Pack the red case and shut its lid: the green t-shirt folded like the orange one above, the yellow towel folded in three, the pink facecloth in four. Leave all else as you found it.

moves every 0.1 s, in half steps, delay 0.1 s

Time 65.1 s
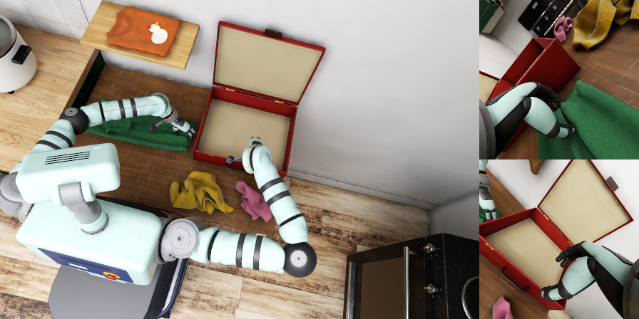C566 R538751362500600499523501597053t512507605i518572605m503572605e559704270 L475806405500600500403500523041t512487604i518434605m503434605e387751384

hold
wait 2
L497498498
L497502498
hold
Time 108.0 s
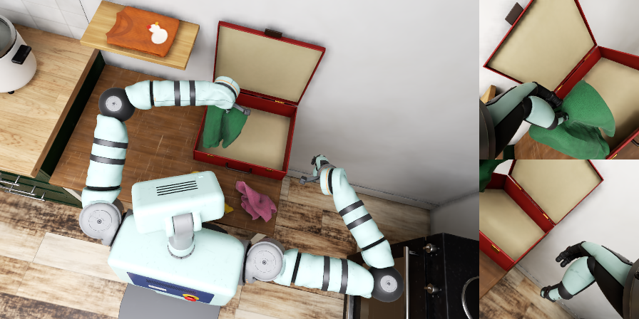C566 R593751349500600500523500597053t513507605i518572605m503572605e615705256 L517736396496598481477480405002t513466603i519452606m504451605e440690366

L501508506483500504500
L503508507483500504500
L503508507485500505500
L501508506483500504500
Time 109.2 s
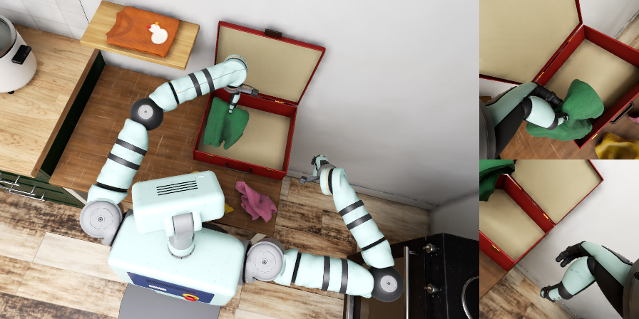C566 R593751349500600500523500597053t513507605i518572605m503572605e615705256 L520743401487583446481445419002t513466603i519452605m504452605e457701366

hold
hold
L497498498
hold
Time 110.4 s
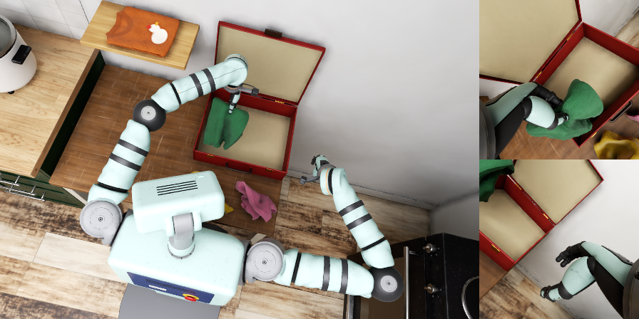C566 R593751349500600500523500597053t513507605i518572605m503572605e615705256 L520744400487583445481444420002t513466603i519452605m504452605e458702366

hold
hold
hold
hold
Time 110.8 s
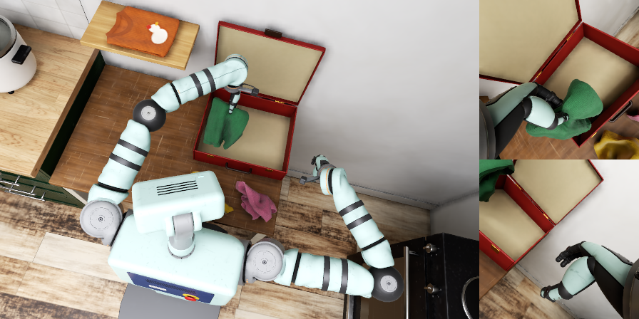C566 R593751349500600500523500597053t513507605i518572605m503572605e615705256 L520744400487583445481444420002t513466603i519452605m504452605e458702366

hold
hold
L498496503509500496500
L500496507518500495500
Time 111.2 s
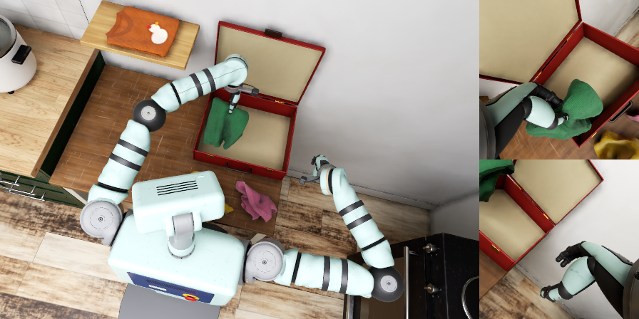C566 R593751349500600500523500597053t513507605i518572605m503572605e615705256 L520744400487583445481444420002t513466603i519452605m504452605e458702366

L501496510520500494500
L501496510522500495500
L501498510522500495500
L500498512520500494500
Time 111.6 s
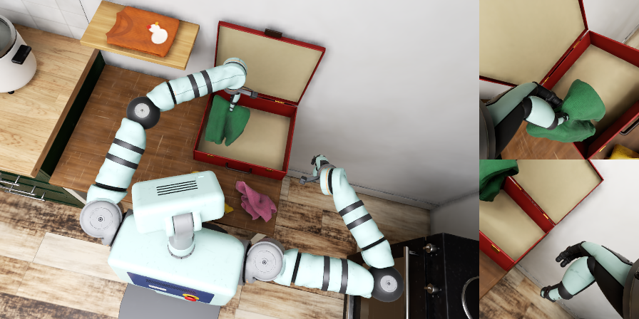C566 R593751349500600500523500597053t513507605i518572605m503572605e615705256 L521744403490590458479457412002t513466603i519452605m504452605e453700367

L501496510520500494500
L501496510522500495500
L501498510522500495500
L501498510520500494500
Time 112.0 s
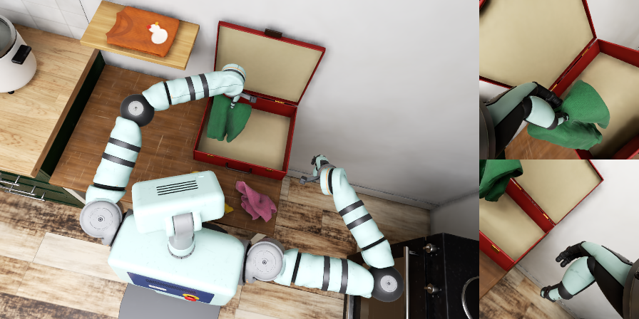C566 R593751349500600500523500597053t513507605i518572605m503572605e615705256 L522744407494597475477475406002t513466603i519452605m504452605e448698367

L500498512520500494500
L500500512522500495500
L500500512522500495500
L501498510520500494500e492492497
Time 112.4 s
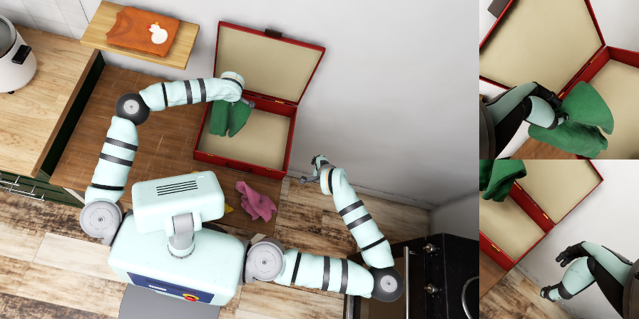C566 R593751349500600500523500597053t513507605i518572605m503572605e615705256 L522745410497599489477489403002t513466603i519452606m504452605e446698368

L501498510520500494500m500511495e494494498
L501500510522500495500
L501500513522500495500
L501500513522500495500
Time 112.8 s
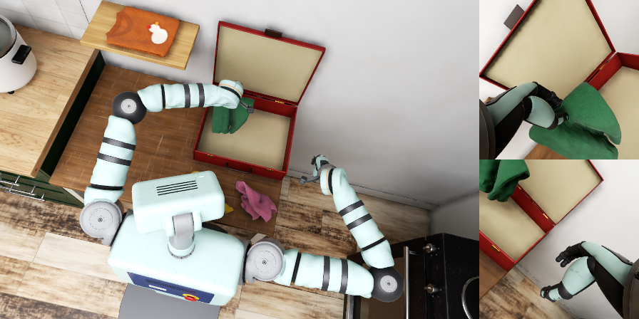C566 R593751349500600500523500597053t513507605i518572605m503572605e615705256 L523746414502600508477508403001t513466603i519452606m504452605e444697368

L499500513522500495500
L500500512520500494500
L500502512520500494500
L501502513523500493500
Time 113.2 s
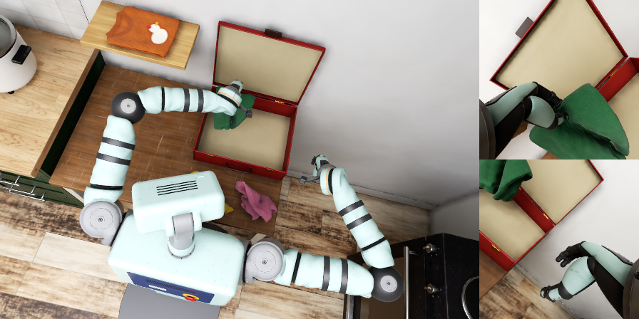C566 R593751349500600500523500597053t513507605i518572605m503572605e615705256 L524746418505597522477522405001t513466603i519452606m504451606e444697368

L501502513523500493500
L501500513520500494500
L501502513520500494500
L501502513522500495500
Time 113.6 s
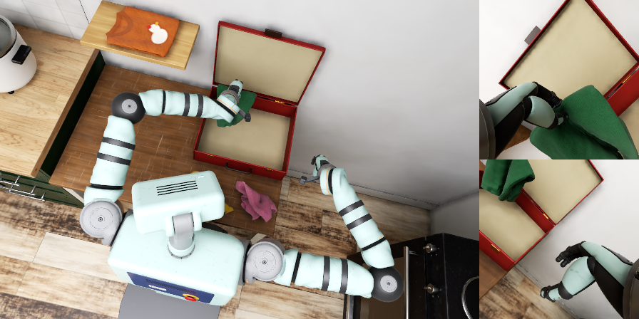C566 R593751349500600500523500597053t513507605i518572605m503572605e615705256 L525747421509592537478539410001t513465603i519452606m504451606e443699369

L501502513522500495500
L500502514522498495500
L500504514522498495500e512518503
L501504513522500495500e512518503
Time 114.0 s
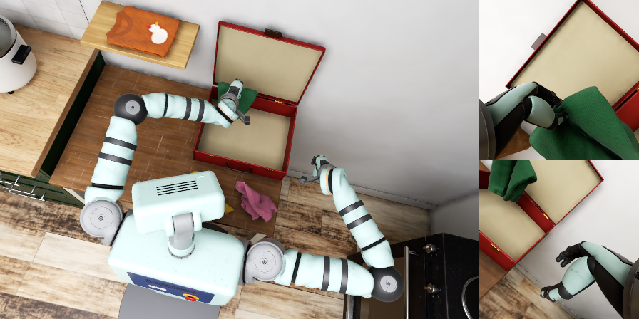C566 R593751349500600500523500597053t513507605i518572605m503572605e615705256 L526748425512584552480553418001t513465603i519451606m504451606e444703370

L500504514522500495500e508518503
L500502514521500492500
L500504514520500494500
L500506514522500495500
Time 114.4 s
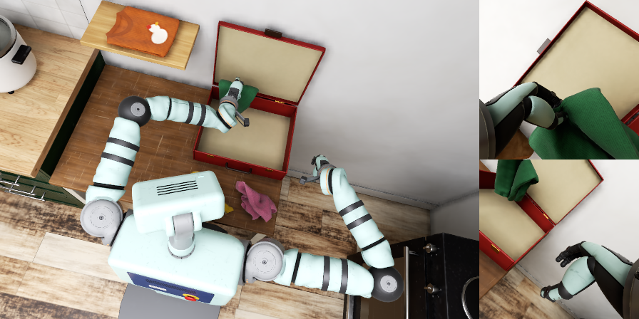C566 R593751349500600500523500597053t513507605i518572605m503572605e615705256 L527749429516574565483567428001t513465603i519451606m504451606e446706370

L502504515522500495500
L502504515522500495500
L500504514522500495500
L500506514520500494500
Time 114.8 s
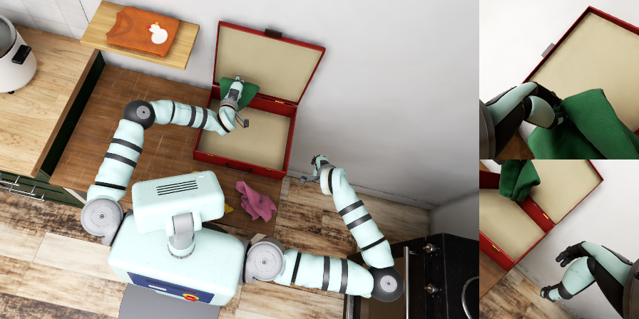C566 R593751349500600500523500597053t513507605i518572605m503572605e615705256 L528751434518561577486580441001t513465603i519451606m504451606e449714371

L500502507512500496500
L497498501506500499500
L497496498
hold
